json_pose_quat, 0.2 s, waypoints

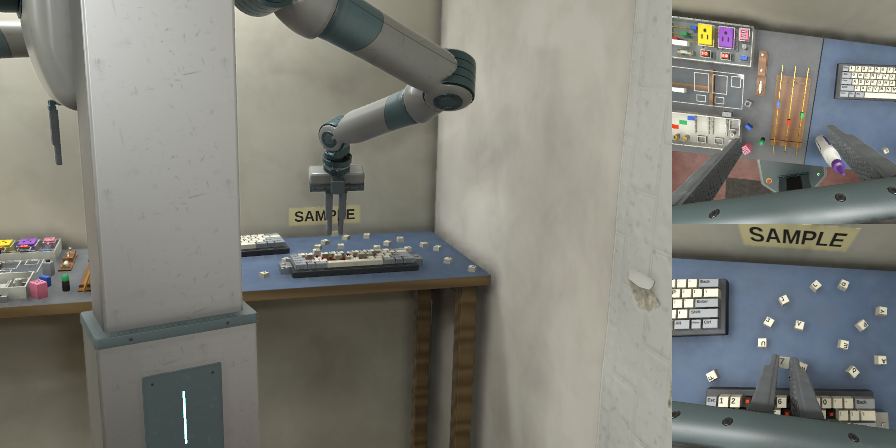R 449 -569 874, 30 -12 -95, -36 -93 0, 16. L 568 -18 1073, 0 0 -100, 0 -100 0, 128. Base. Camera -1197 267 1334, 87 -44 -24, -45 -89 0
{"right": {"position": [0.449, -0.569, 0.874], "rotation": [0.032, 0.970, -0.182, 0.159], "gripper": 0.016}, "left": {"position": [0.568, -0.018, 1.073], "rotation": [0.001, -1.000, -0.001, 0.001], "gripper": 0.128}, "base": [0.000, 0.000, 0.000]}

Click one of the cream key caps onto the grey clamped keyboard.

{"right": {"position": [0.392, -0.570, 0.872], "rotation": [0.024, 0.978, -0.140, 0.155], "gripper": 0.009}}
